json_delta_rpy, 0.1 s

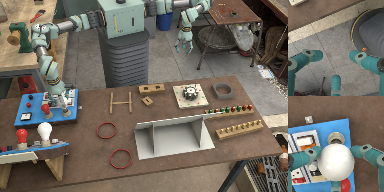R 498 -530 959, 0 1 -100, 59 -81 -1, 53, tips 0 -34 146, 30 17 146, -30 17 146. L 392 291 1005, -1 1 -100, -10 -100 -1, 50, tips 0 33 147, 29 -16 147, -28 -16 146. Base. Camera 1441 -453 1903, -62 28 -73, 40 92 1

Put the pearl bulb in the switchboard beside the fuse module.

{"right": {"position": {"x": -0.1, "y": 0.3, "z": -4.5}, "grip": 0.27}}
